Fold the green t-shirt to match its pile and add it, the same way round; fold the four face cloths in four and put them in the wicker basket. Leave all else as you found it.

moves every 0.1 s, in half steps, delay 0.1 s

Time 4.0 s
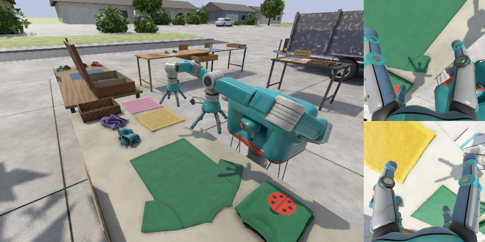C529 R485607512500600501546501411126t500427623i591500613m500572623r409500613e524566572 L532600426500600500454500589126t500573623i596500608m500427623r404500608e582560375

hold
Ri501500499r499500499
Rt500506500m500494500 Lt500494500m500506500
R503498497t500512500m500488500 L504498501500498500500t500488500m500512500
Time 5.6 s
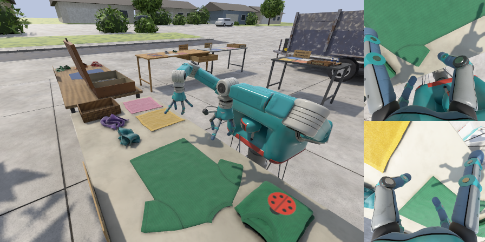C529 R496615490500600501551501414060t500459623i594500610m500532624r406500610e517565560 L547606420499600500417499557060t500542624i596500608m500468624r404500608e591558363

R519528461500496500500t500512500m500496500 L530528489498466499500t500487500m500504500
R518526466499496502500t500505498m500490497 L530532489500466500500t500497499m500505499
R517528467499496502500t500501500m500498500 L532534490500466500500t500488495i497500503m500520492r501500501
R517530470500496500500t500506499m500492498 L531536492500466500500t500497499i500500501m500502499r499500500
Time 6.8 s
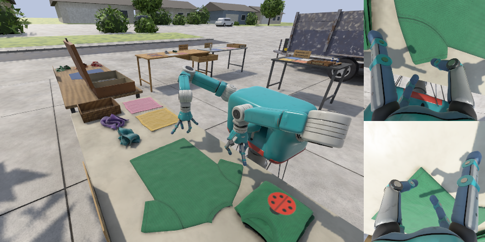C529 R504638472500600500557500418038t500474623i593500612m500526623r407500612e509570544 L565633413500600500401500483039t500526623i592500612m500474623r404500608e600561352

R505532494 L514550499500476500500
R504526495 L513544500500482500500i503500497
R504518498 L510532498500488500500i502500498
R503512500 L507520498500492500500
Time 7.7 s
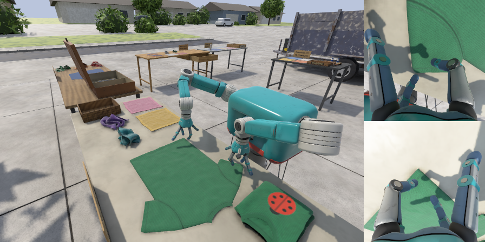C529 R505646470500600500557500418039t500474623i593500612m500526623r407500612e506574541 L568646412500600500407500464039t500526623i595500610m500474623r404500608e597567351

hold
hold
R503496500 L502496501
R503494500 L502494501
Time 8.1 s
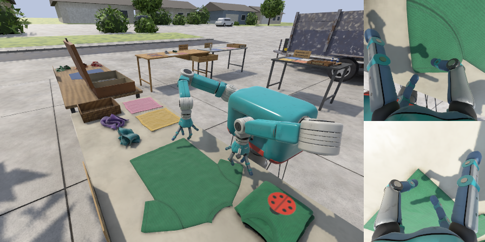C529 R505646470500600500557500418039t500474623i593500612m500526623r407500612e506574541 L568646412500600500407500464039t500526623i595500610m500474623r403500608e597567351

hold
R502496501
hold
hold
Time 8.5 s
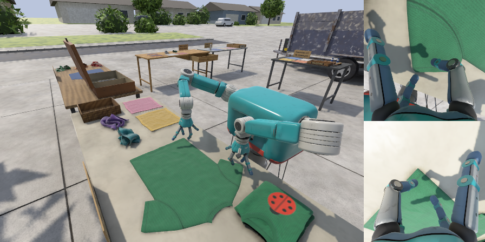C529 R505646470500600500557500418039t500474623i593500612m500526623r407500612e506574541 L568646412500600500407500464039t500526623i595500610m500474623r403500608e597567351

R502502501 L503502500
R502506501 L503506500
R502512501 L503512503
R502516501 L503516503e492504506
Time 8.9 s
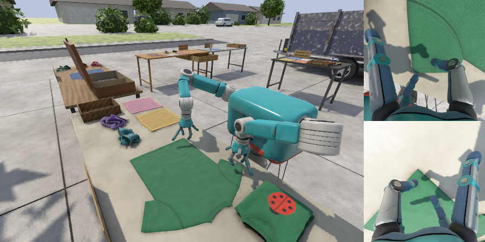C529 R505647470500600500557500418039t500474623i593500612m500526623r407500612e506574541 L568647412500600500407500464039t500526623i595500610m500474623r403500608e597567351

R502518501e498504496 L503520503
R502518501e498504493 L502518501
R503516500e498502496 L503516500
R502512501e498504496 L503512500
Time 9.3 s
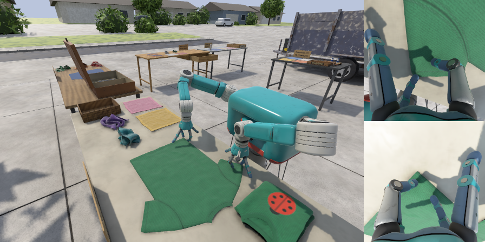C529 R505651471500600500557500418039t500474623i593500612m500526623r407500612e506575540 L568651413500600500407500464039t500526623i595500610m500474623r403500608e595568352

R502504501e498506499 L503506503
R502500501
hold
hold
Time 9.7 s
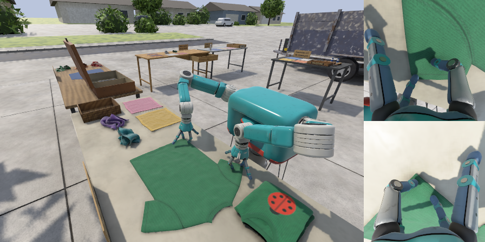C529 R506653471500600500557500418039t500474623i593500612m500526623r407500612e505576539 L569653413500600500407500464039t500526623i595500610m500474623r403500608e594570352

R502500501 L500500500
R502502501 L500502500
hold
hold
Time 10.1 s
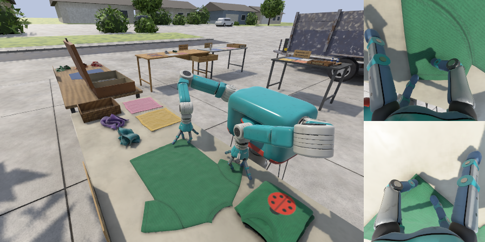C529 R506654471500600500557500418039t500474623i593500612m500526623r407500612e505577539 L568654413500600500407500464039t500526623i595500610m500474623r403500608e594570352

hold
R500502500 L502502501
R500504500 L503504500t500501501m500500501
L503504500
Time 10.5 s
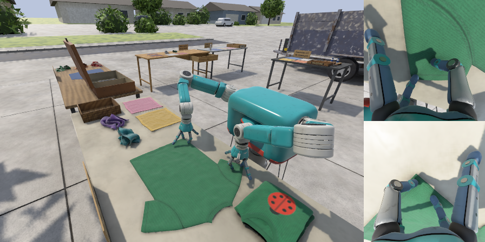C529 R506654471500600500557500418039t500474623i593500612m500526623r407500612e505577539 L568654413500600500407500464039t500526623i595500610m500474623r403500608e594570352

hold
R503498500 Lm500499501
Lt500502501
Rt500499500
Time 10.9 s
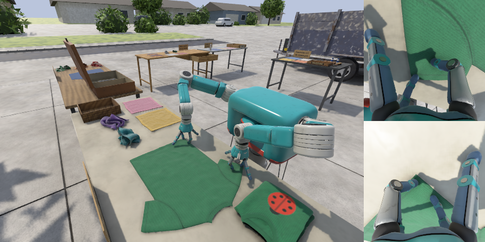C529 R506655471500600500557500418039t500474623i593500612m500526623r407500612e505577539 L568654413500600500407500464039t500526623i595500610m500474623r403500608e594570352

R500500500
R500504500
hold
hold
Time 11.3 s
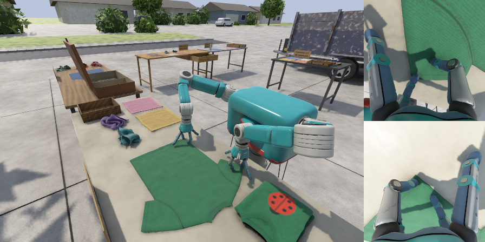C529 R506655471500600500557500418039t500474623i593500612m500526623r407500612e505577539 L569654413499600500407500464039t500526623i595500610m500474623r403500608e594570352

Rt500504500m500495500 Lt500495500m500504500
Lm500505500
Rt500504500m500495500 Lt500495500
Rt500504500m500495500 Lt500495500m500504500
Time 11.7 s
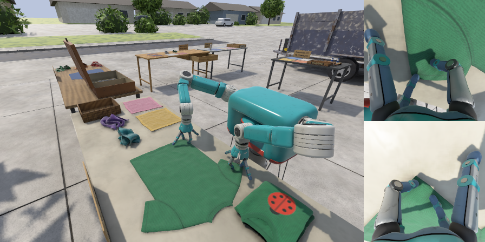C529 R506655471500600500557500418034t500476623i593500612m500523623r407500612e505577539 L568654413499600500407499464033t500523623i595500610m500477623r403500608e594570352

Rt500504500m500495500 Lt500495500m500504500
Rm500495500 Lm500504500
Rt500504501m500495500 Lt500496500i501500499m500504500
Rm500495500 Lt500496501m500503501
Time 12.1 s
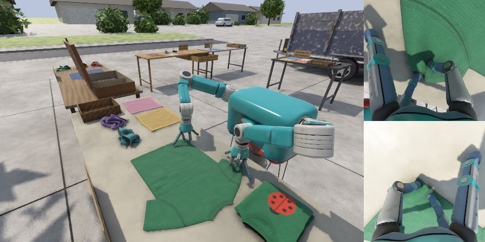C529 R506655470500600500557500418025t500481622i593500612m500519623r407500612e505577539 L568654413499600500407499464023t500517623i595500610m500481622r403500608e594570352

Rt500504501m500495500 Lm500503501
Rt500505500m500495500 Lt500496501m500503501
Rt500505500m500494500 Lt500495500i502500498m500504500
Rt500505500m500494500 Lt500495500m500505500
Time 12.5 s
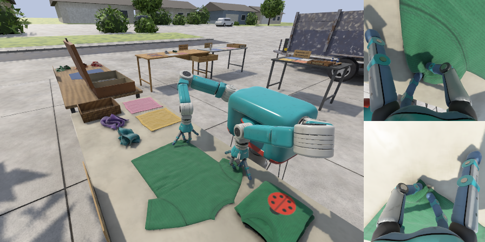C529 R506655470500600500557500418015t500486623i593500612m500515624r407500612e505577539 L568654413499600500407499464014t500513623i594500610m500486623r403500608e594570352

Rt500504500m500494499 Lt500495500
Rt500504500m500494499 Lt500496500m500504500
Rt500504500m500497499 Lt500496500m500504500
Rt500504500m500499499 Lt500496500m500504500
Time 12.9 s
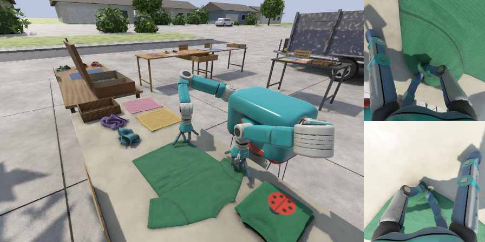C529 R506655470500600499557500418005t500492623i593500612m500510624r407500612e505577539 L568654413499600500407499464003t500507623i594500611m500490623r403500608e594570352

Rt500505500 Lt500501500m500504500
Rt500505500 L503506500t500499499m500501499
Rt500501499m500496499 Lt500484490i501500499m500522486r503500503
Rt500515489i502500498m500475484r498500498 Lt500472478i498500501m500535467r505500504
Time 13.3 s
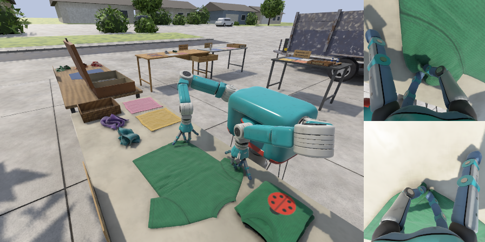C529 R506655470500600500557500418003t500496624i593500612m500512624r407500612e505577539 L568654413499600500407499464001t500507623i594500611m500492623r403500608e594570352

Rt500526477i499500501m500461465r501500501 Lt500467468i496500503m500541452r505500504
Rt500532469i497500503m500456452r503500503 Lt500467469i495500504r505500504
Ri495500503r505500503 Li496500503m500541453r505500504
Ri495500503m500457453r505500503 Lr505500504
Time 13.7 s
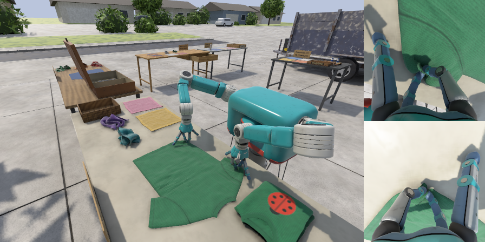C529 R506655470500600500557500418000t500497622i591500613m500510623r409500613e505577539 L568654413499600500407500464000t500505623i588500615m500492623r409500612e594570352

Ri495500504r505500504 Li498500501r506500504
Ri494500503r506500503 Lr506500504
Ri494500503r506500503 Li498500501r506500504
Ri495500503r505500503 Li497500502r506500503
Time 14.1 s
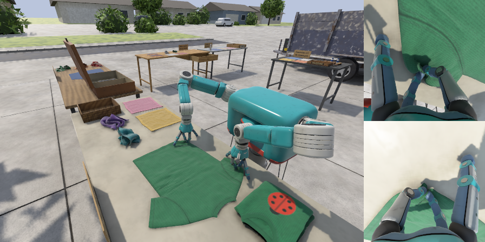C529 R506655470500600500557500418000t500497622i585500617m500510623r415500617e505577539 L568654413499600500407500464000t500505623i585500617m500492623r415500617e594570352

Ri494500503r506500503 Li496500502r505500503
hold
Lr504500502
Ri498500501r502500501 Li497500501r502500501
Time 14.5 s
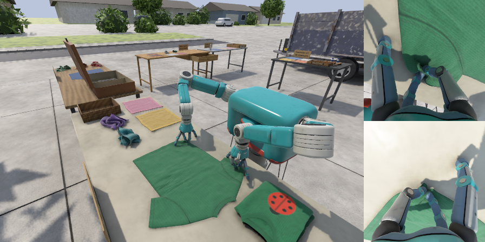C529 R506655470500600500557500418000t500497622i578500621m500510623r422500621e505577539 L568654413499600500407500464000t500505622i581500620m500492623r421500620e594570352

Li496500502
Li496500502r501500500
hold
Li498500501
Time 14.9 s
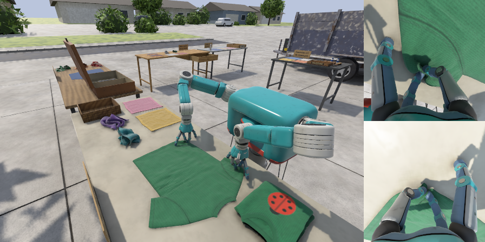C529 R506655470500600499557500418000t500497622i576500622m500510623r424500622e505577539 L568654413499600500407500464000t500504622i577500621m500492623r423500621e594570352

Lr501500500
hold
hold
R502496504 L504500501
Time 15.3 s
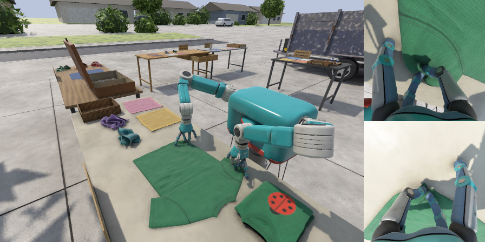C529 R506655470500600499557500418000t500497622i576500622m500510623r424500622e505577539 L568654413499600500407500464000t500504622i576500622m500492623r424500622e594570352

R505490504 L506492502498498499500
R510476506 L509480505498496499500
R515464507 L512468507500494500500
R519456511 L515458507500492500500
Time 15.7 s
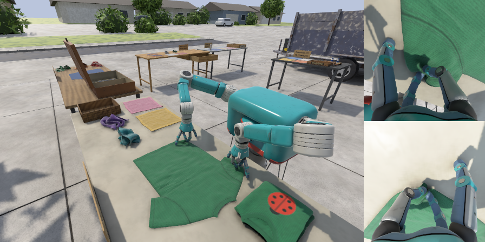C529 R507653471500600500557500418000t500497622i576500622m500510623r424500622e506576540 L569652413500600500407500463000t500504622i576500622m500492623r425500622e594569352

R521452512 L516454509500490500500
R521452515 L517452511500492500500
R523452516 L517452511500492500500
R527454518 L518454513500492500500
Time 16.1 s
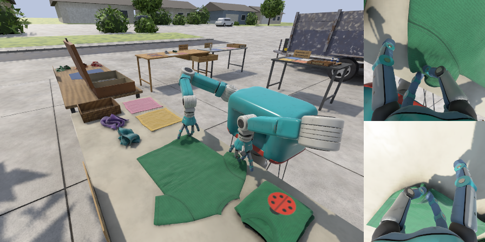C529 R511643473500600500557500418000t500497622i576500622m500510623r424500622e508571544 L572643415500600500410500457000t500504622i576500622m500492623r425500622e598563353

R527454518 L519454511500494500500
R527456520 L519454511500494500500
R527458520 L521454512500494500500
R527462520 L519458511500494500500e519470508
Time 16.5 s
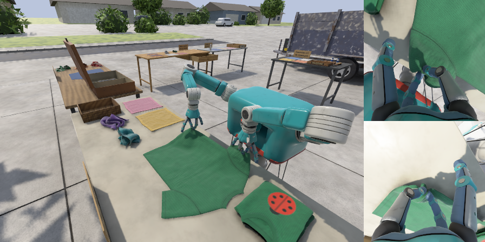C529 R516634477500600500557500418000t500497622i576500622m500510623r424500622e511567549 L576633417500600500412500452000t500504622i576500622m500492623r425500622e602558353

R526468516 L518466510500494500500
R518476513 L512474507
R510486506 L507484504
R505492504 L503492503
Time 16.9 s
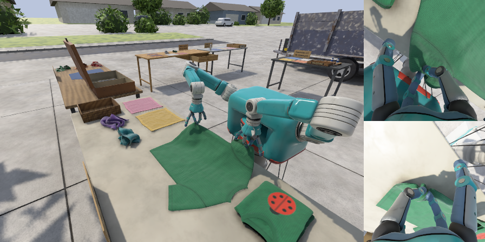C529 R521627481500600500557500418000t500497622i576500622m500510623r424500622e514564552 L580626419500600500414500449000t500504622i576500622m500492623r425500622e605552355

hold
L502498501
hold
hold
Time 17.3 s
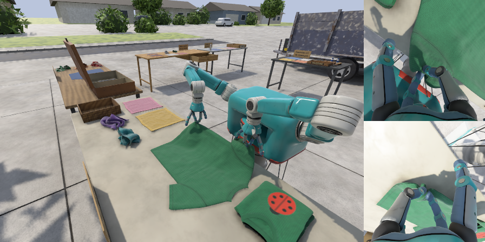C529 R522626481500600500557500418000t500497622i576500622m500510623r424500622e514564553 L580625420500600500414500449000t500504622i576500622m500492623r425500622e605552355

hold
hold
L502498501500498500500
hold
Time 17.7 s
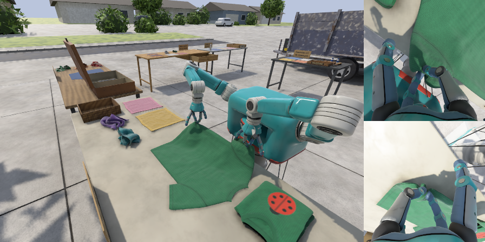C529 R522626481500600500557500418000t500497622i576500622m500510623r424500622e514564553 L580625420500600500414500449000t500504622i576500622m500492623r425500622e605552355

R505496504 L506494502
R510492506 L512490507
R515488510 L518486513500498500500
R515488513 L521484515
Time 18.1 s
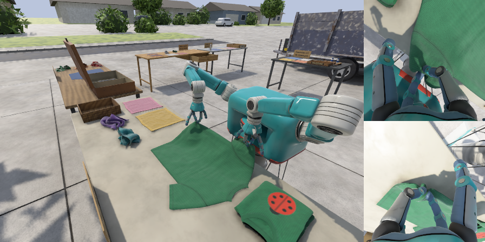C529 R522626482500600500557500418000t500497622i576500622m500510623r424500622e514563553 L581625420500600500414500448000t500504622i576500622m500492623r425500622e606551355

R517486514 L521482515500496500500
R517486514e512488510 L522482514
R514488512 L518486513500498500500
R511492509 L514490509
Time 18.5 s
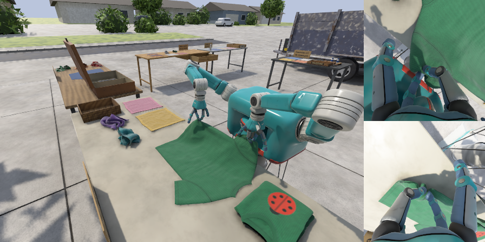C529 R526624484500600500557500418000t500497622i576500622m500510623r424500622e516562556 L585621423500600500416500446000t500504622i576500622m500492623r425500622e607548357

R508502506 L505500504498498499500
R508512506 L497512500
R511524509 L491522498500496500500
R509534511 L485528496500494500500
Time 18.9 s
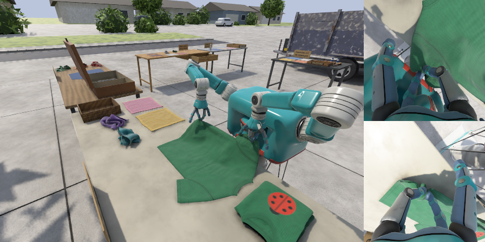C529 R528624486500600500557500418000t500497622i576500622m500510623r424500622e517562557 L586622424500600500416500445000t500504622i576500622m500492623r425500622e606548358

R508538509 L481528492
R504538508 L475524489
R498538506 L472518487
R492536504 L470514486
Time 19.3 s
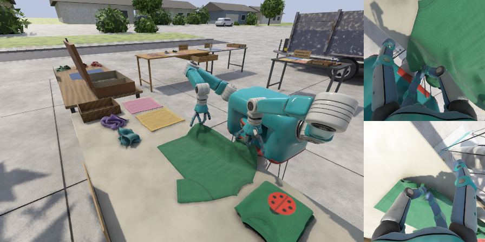C529 R529633488500600500557500418000t500497622i576500622m500510623r424500622e516565558 L582628423500600500418500443000t500504622i576500622m500492623r425500622e603551357

R492528501 L475508487
R493518502 L482504490
R497506500 L493500496
hold
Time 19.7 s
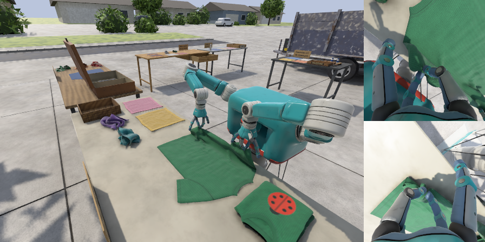C529 R527640488500600500557500418000t500497622i576500622m500510623r424500622e514568557 L576631420501600500418500443000t500504622i576500622m500492623r425500622e601555356

hold
hold
hold
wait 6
R496498499 L494498495
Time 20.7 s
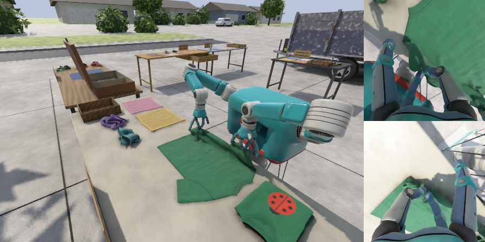C529 R527640488500600500557500418000t500497622i576500622m500510623r424500622e514568557 L576631420500600500418500443000t500504622i576500622m500492623r425500622e601555356

R493500496 L485498490
R485502490 L471502481
R479504485 L462506473
R477506484 L455512470e496514492
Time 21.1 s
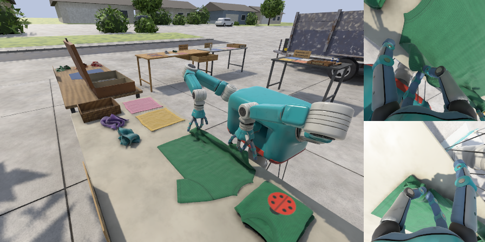C529 R524640487500600500557500418000t500497622i576500622m500510623r424500622e513569556 L571631417500600500418500443000t500504622i576500622m500492623r425500622e601556355

R476510482 L452518470
R477516484 L454526471
R478520486 L456534471
R479522488 L459540474
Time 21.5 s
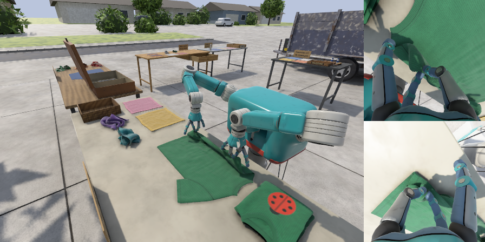C529 R519644483500600500557500418000t500497622i576500622m500510623r424500622e511571553 L561637410501600500418500443000t500504622i576500622m500492623r425500622e599561353

R482524490e493506484 L467544480
R488524493e493506486 L474546484
R492522494 L482544487
R494518498 L488534493
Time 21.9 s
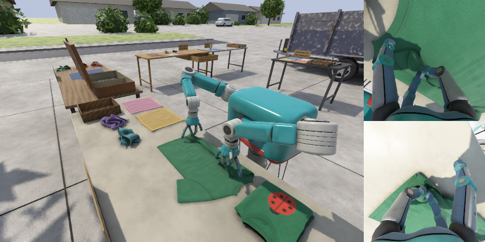C529 R515649481500600500557500418000t500497622i576500622m500510623r424500622e509573550 L553647406501600500418500443000t500504622i576500622m500492623r425500622e595568352

R496512499 L495522496
hold
L502500501
hold
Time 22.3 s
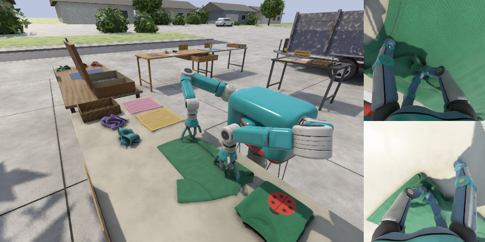C529 R515652480500600500557500418000t500497622i576500622m500510623r424500622e508574548 L552651405500600500418500443000t500504622i576500622m500492623r425500622e593571352

hold
R502498501
hold
hold
hold
hold
R502498501
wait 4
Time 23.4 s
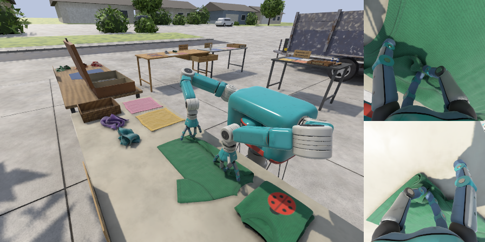C529 R515652480500600500557500418000t500497622i576500622m500510623r424500622e508574548 L552651405500600500418500443000t500504622i576500622m500492623r425500622e593571352

hold
hold
hold
hold
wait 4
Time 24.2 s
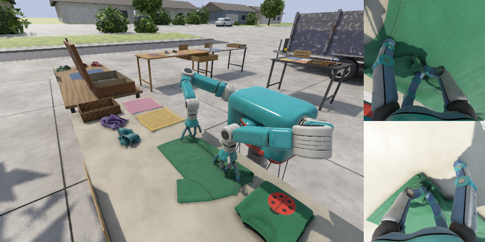C529 R515652480500600500557500418000t500497622i576500622m500510623r424500622e508574548 L552651405500600500418500443000t500504622i576500622m500492623r425500622e593571352

hold
hold
hold
hold
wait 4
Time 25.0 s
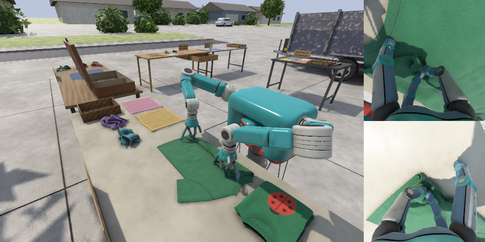C529 R515652480500600500557500418000t500497622i576500622m500510623r424500622e508574548 L552651405500600500418500443000t500504622i576500622m500492623r425500622e593571352

hold
hold
hold
hold
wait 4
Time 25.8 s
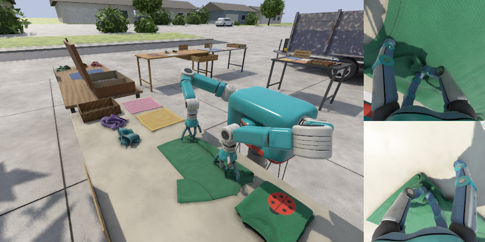C529 R515652480500600500557500418000t500497622i576500622m500510623r424500622e508574548 L552651405500600500418500443000t500504622i576500622m500492623r425500622e593571352

hold
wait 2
R506494505
R512488510
R518486515
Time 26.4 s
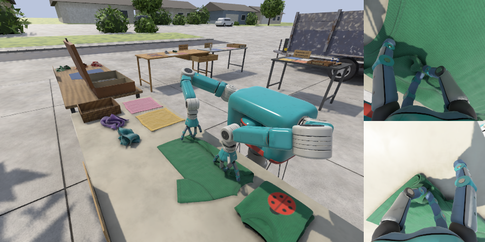C529 R515651481500600500557500418000t500497622i576500622m500510623r424500622e508574549 L552651405500600500418500443000t500504622i576500622m500492623r425500622e593571352

R526486519
R529488522
R527490520
R523494516
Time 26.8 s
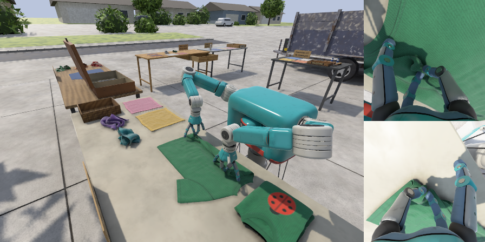C529 R521649485500600500557500418000t500497622i576500622m500510623r424500622e510573553 L552651405500600500418500443000t500504622i576500622m500492623r425500622e593571352

R518496513
R509498508
R505498504
hold
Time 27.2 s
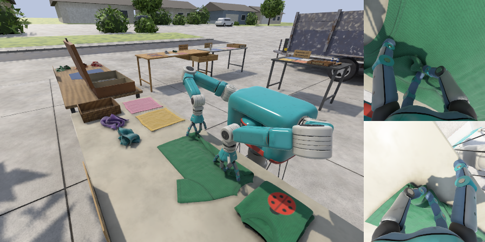C529 R524649487500600500557500418000t500497622i576500622m500510623r424500622e511572555 L552651405500600500418500443000t500504622i576500622m500492623r425500622e593571352

hold
hold
R493498496
R486496491
R478496486
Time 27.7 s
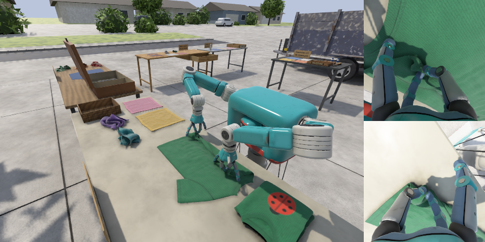C529 R522649486500600500557500418000t500497622i576500622m500510623r424500622e511572555 L552651405500600500418500443000t500504622i576500622m500492623r425500622e593571352

R471498481
R470502480
R470504483
R475502487
